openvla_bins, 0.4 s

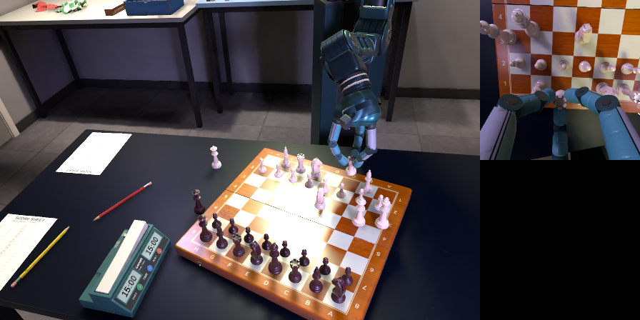R 254 -3 835, 3 89 45, -49 -38 78, 16, tips 0 -16 152, 14 8 153, -15 8 152. Camera 631, -10 -79 -60

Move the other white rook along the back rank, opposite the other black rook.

129 143 139 92 120 144 2 128 128 128 129 129 128 127 128 128
